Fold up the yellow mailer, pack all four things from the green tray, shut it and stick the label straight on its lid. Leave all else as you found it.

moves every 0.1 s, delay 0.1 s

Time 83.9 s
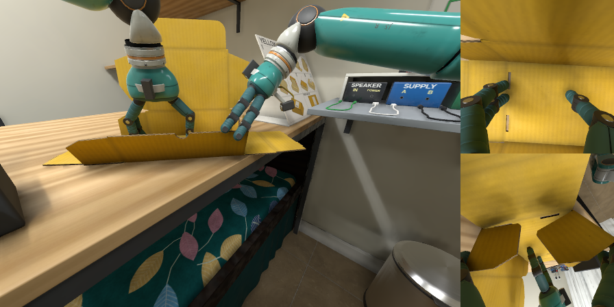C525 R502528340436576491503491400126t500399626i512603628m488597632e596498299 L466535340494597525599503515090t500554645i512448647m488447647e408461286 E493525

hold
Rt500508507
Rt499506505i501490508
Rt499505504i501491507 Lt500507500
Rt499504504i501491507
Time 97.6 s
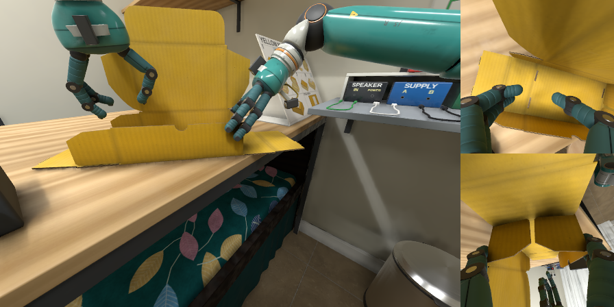C525 R504526340434574491508495400126t500417641i512577646m488578644e598497297 L451516332501596528591487540050t500531634i512471632m488457646e390453271 E493525

L475501502503484491500t500504499m500509490e481501478
L476503505503484491500t500504500m500503497e485501481
L478506507502485491500t500502500m500502499e488502484
L478508509502485490500t500499500
L479509511503484490500t500497500m500501500
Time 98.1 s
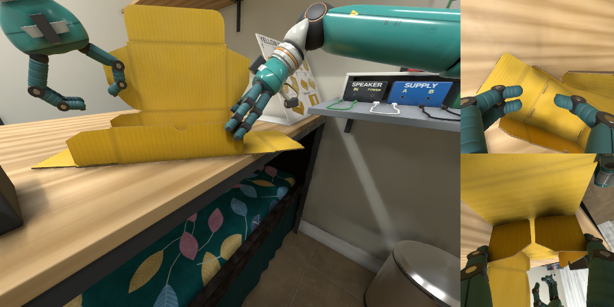C525 R505526340434574491508495400126t500417641i512578645m488578644e598497297 L438516334509593535571469563044t500533630i512472630m488471631e380454260 E493525

L480511511502484491500t500497500i500504499m500504499
L481510512502484491500i500500501m500501500
L481510513503484491500i500499500
L482510511502485492500
L489506506501491495500i500499500
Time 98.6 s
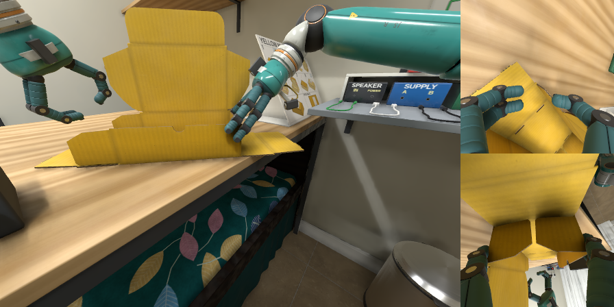C525 R504526340434574491508495400126t500417642i512577646m488578644e598498297 L427522341514589543542455579039t500529630i512473631m488473630e377457254 E493525

L496502502
hold
hold
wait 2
L502507499496495498500
L502513498492491496500
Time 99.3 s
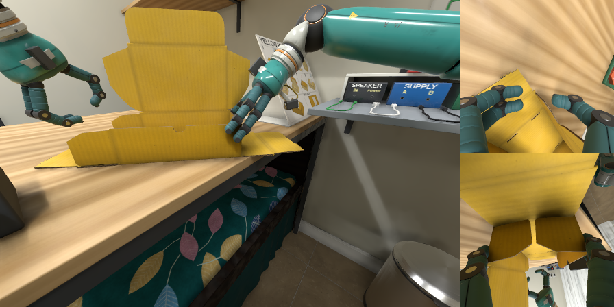C525 R504526340434574491508495400126t500417642i512577646m488578643e598498297 L424523342514588545534453581039t500529630i512472631m488473631e376458253 E493525

L502515497490489496500
L503514497489489496500
L503514497489489496500
L504515497491490496500
L508515498494493497500
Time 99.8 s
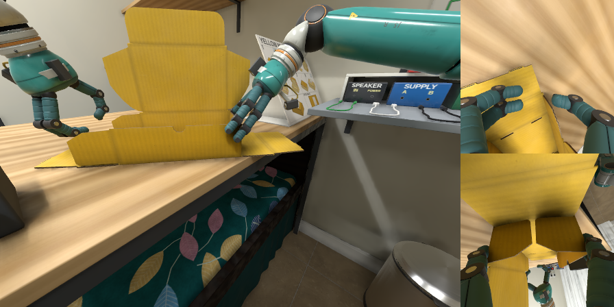C525 R504526340434574491508495400126t500418642i512577646m488578643e598498297 L425531340513594531513467594039t500529630i512472631m488473631e379461259 E493525

L511513499497497499500
L508507500499499500500
L503502500
hold
hold
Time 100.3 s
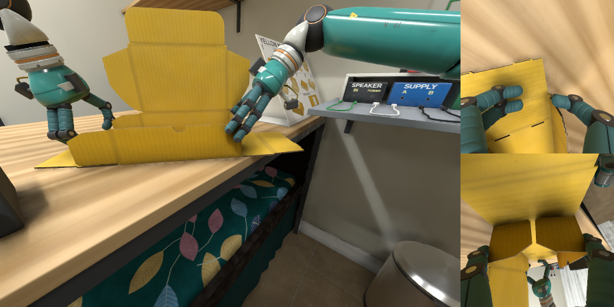C525 R504526340434574491508495400126t500418642i512577646m488578643e598498297 L429536340513595526506473596039t500529630i512472631m488473631e381464262 E493525

L504501498499494498500e500497500
L508502496498488496500e502497503
L508501498499491497500
L507500500500496499500
L508500501
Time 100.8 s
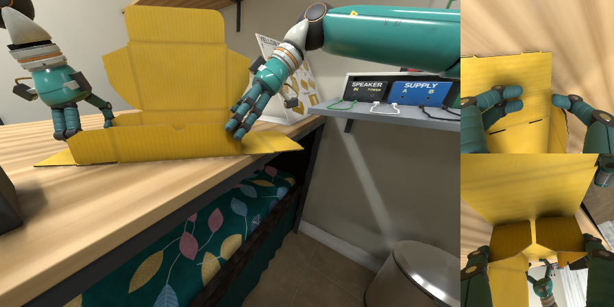C525 R504525340434574491508495400126t500418642i512577646m488578643e598497297 L431536339514595527494474596039t500529630i512472631m488473631e381462263 E493525

L508500501
L509500501499500500500
L510500501
L508500501
L506500501t500501500
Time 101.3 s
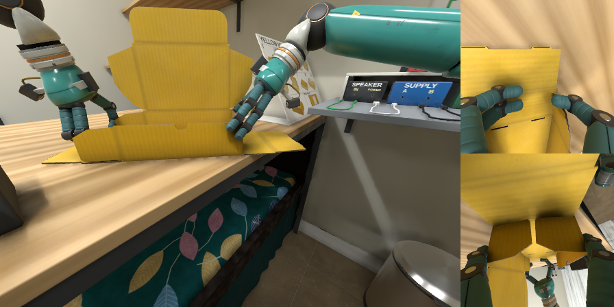C525 R505526341434574492506495400126t500417641i512577646m488578643e599497297 L434536339513596526491475596039t500528629i512472631m488473631e383463265 E493525

hold
hold
L496499502501504501500
L488498504502508502500
L486498507504511503500t500501501
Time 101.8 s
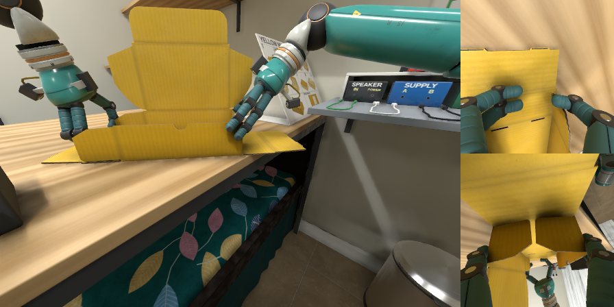C525 R505526341433574492506495400126t500417641i512577646m488578643e599497297 L433536339513595527494474596039t500529629i512472631m488473631e382463265 E493525

L488498510508512504500
L492498512510513505500
L497498513511513505500
L503499512511513505500t500499500
L509499508510513505500
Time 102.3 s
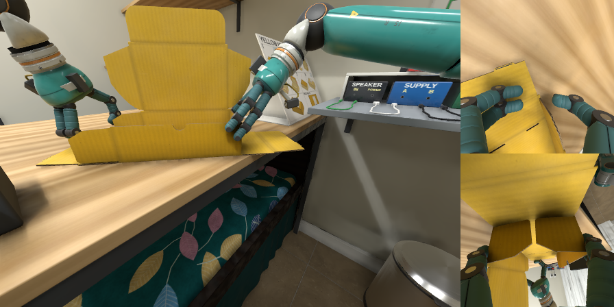C525 R505526340434574491507495400126t500417641i512577646m488578643e599497297 L429534346513591539519459589040t500530630i512472631m488473631e381463262 E493525

L513500495507511504500
L514501482504507503500
L517502475502503502500
L521502472e498496496
L529502477e503498504
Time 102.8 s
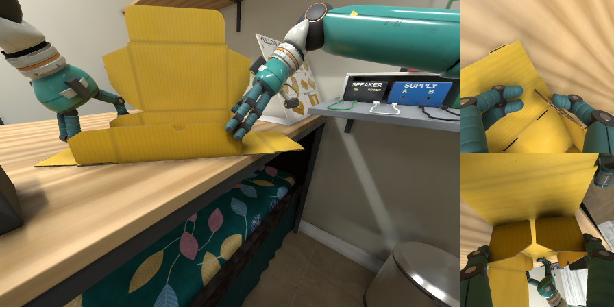C525 R505526340434574491508495400126t500417642i512577646m488578643e599497297 L437535339514588546534453581039t500529630i512472631m488473631e379463260 E493525

L537501486t500500499e509503514
L539501499e516506523
L538500510500501500500e521506527
L529500519e523505526
L519497520m500499500
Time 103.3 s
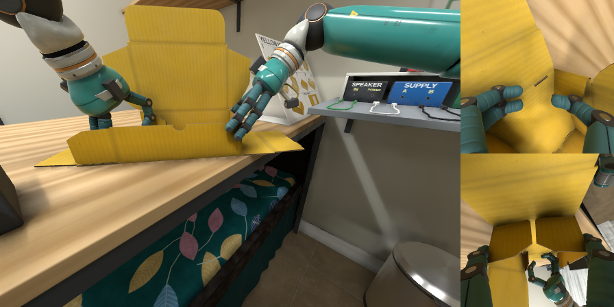C525 R505526340434574491508495400126t500418642i512577646m488579643e598497297 L455535337514588546534452581039t500528629i512472631m488473630e385465268 E493525

L506483502t500502500
L495469482501502499500t500502501
Rt500509504 L491471474502507498500t500501501
Rt500509504m500498501 L492480474502513497500
Rt500507503 L493487479502516497500t500499500
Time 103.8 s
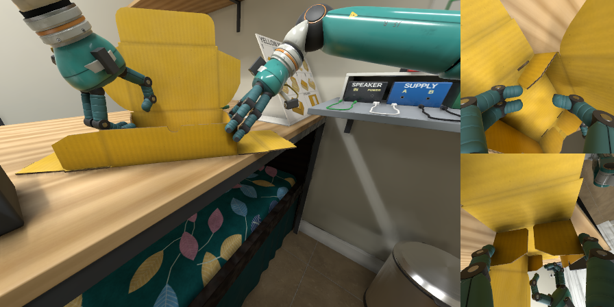C525 R505526340434574491508495400126t500422644i512573648m488578643e598498297 L457525334518587546537451579041t500530629i512472631m488472631e384460267 E493525

L494492482503516497500
L495495483503516496500
L495495483502517496500
L495495483502517496500
L495494484503516496500
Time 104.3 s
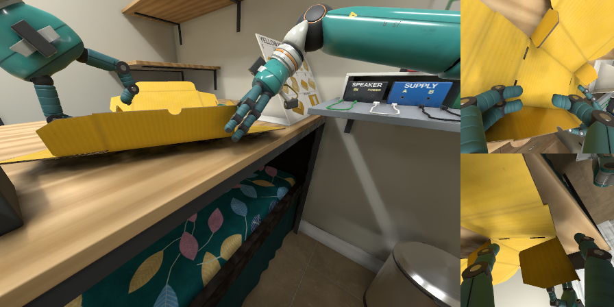C525 R504526340434574490508494400126t500429647i512568650m488577644e598498297 L454519322539582541557443559040t500529630i512472631m488472631e375457252 E493525

L495494484503516496500
L496494484503517496500
L496495484503517496500
L495495484503516497500
L495494484503516497500
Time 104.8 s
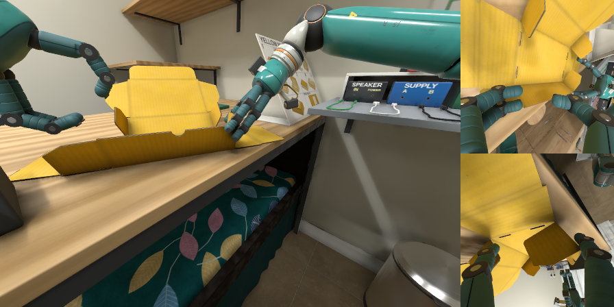C525 R504526340434574490508494400126t500429647i512568650m488577644e598498297 L452516312557576531567435536040t500529630i512472631m488472631e370456240 E493525

L496495485502516496500
L498497491501510497500
hold
L500500500
hold
Rt500488495i500510496m500506499
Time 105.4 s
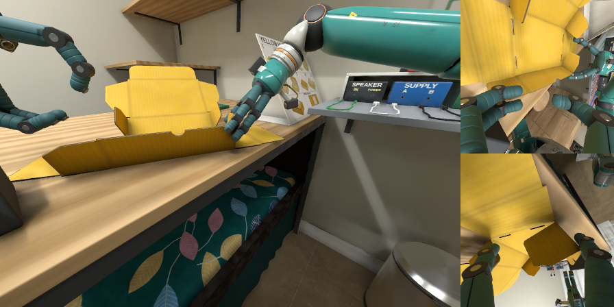C525 R504526340434574490508494400126t500429647i512568650m488577644e598498297 L451514307565573523569432522040t500529630i512472631m488472631e369456235 E493525

Rt500482492i500519491m500513494
Rt500485492i500522489m500520488
Ri500521487m500520486
Ri500519486
Ri500514489
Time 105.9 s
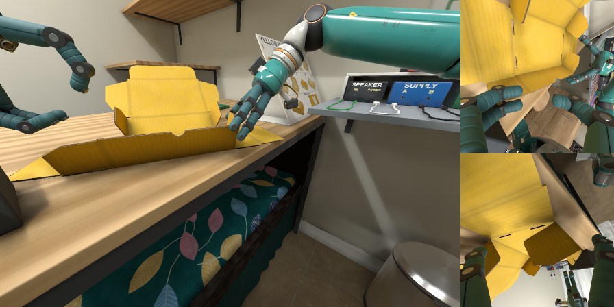C525 R504526340434574490508494400126t500413639i512592637m488599632e598498297 L451514307565573523569432522040t500529630i512472631m488472631e369456235 E493525

hold
Rm500501499
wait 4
R500499499
R500499498
R500500499
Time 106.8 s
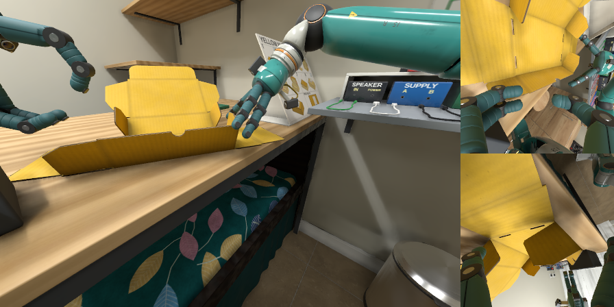C525 R504526340434574490508494400126t500412638i512603628m488603628e598497297 L451514307565573523569432522040t500529630i512472631m488472631e369456235 E493525

hold
hold
R503498505495498499500 L502497505500498506500t500504501i500496501m500496501e503494507
R505496511490497498500 L505494511500495512500t500508507i500487512m500488512
R503496516489497497500 L507493514499494513500t500516515i500483515m500484515
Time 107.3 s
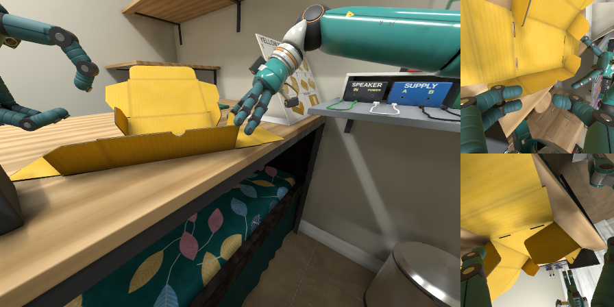C525 R505525341435574485510489401126t500412638i512603628m488603628e597497298 L451513309559577524573436524044t500531630i512470632m488470631e369455237 E493525

R499498517490497497500 L507495513499494513500t500526514i500479512m500479512
R494498518491498498500 L507495513499494514500t500522508
R492500518493499498500 L508496513499495514500t500513502i500488502m500488502
R490502518495500498500 L510498514498496514500
R488503517496500498500 L512500514498496514500
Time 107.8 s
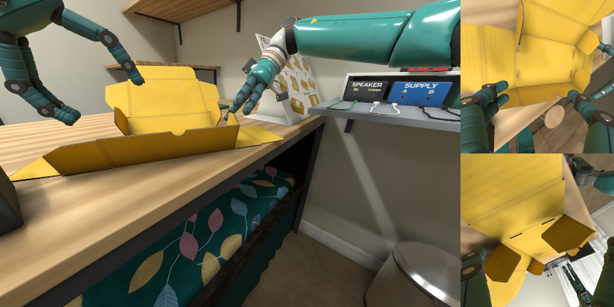C525 R503524351438573470513472405126t500412638i512603628m488603628e582492305 L455511316535590527584457533097t500559646i512445647m488445646e376452251 E493525

R487504514497500499500 L515502514497497514500
R487504511498500499500 L518504514497499514500
R487505506 L520506514496500514500
R487505501 L520508513495501514500e539494535
R492503500 L520510513495501514500
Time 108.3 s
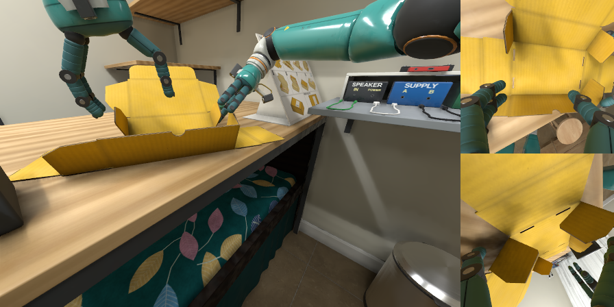C525 R496526356440572466513467407126t500412638i512603628m488603628e565487309 L463513324509597521591484537099t500559645i512442647m488443647e391451272 E493525

L520512512496500513500
L515518509497500510500
L510522506499501506500
L505524503499501503500
L502525502
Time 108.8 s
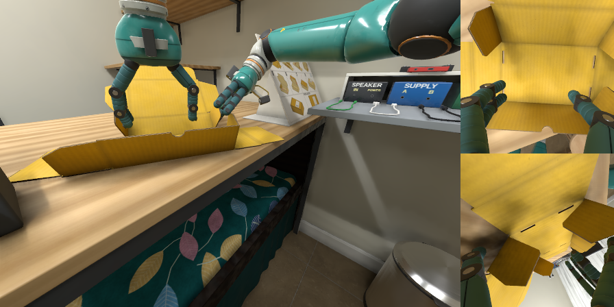C525 R495527356440572467513467406126t500412638i512603628m488603628e563487309 L471523329491598515593503537099t500559645i512442647m488443647e410452285 E493525

L501524501500500501500
L500521500
L500517500
L500514500
L500512500
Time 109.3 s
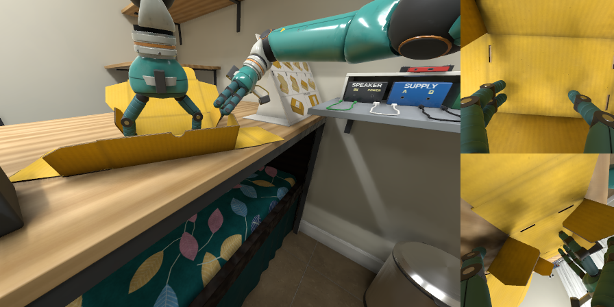C525 R495527356440572467512467406126t500412638i512603628m488603628e563487309 L471534329489598514593505537099t500559645i512442647m488443647e412459288 E493525

L500510500
hold
Lt500502501
hold
hold
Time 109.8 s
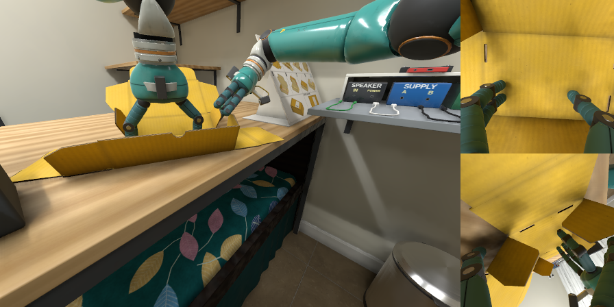C525 R495527356440572467512467406126t500412638i512603628m488603628e563487309 L471535330491598516593503536098t500558645i512442647m488442646e412460288 E493525

Lt500503500
hold
R500500502
R500500503 Lt500504500
hold
hold
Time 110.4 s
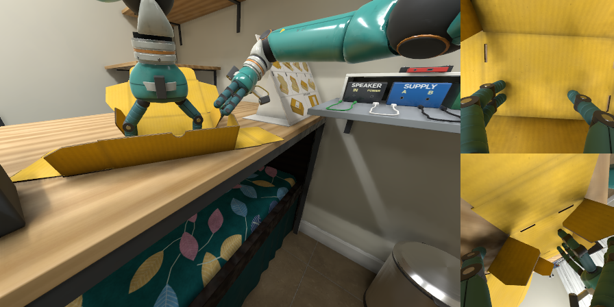C525 R495527356440572467512467406126t500412638i512603628m488603628e563487309 L471535330491598516593502536098t500558645i512442647m488442646e411460288 E493525

L499510500t500504500
hold
R496500500499500500500 L499511500t500505500m500499501
R488501498498499501500 L499514500
R484501496498498502500 L499515500
R486501496 Lt500506500
R494498496501497502500 Lm500500501
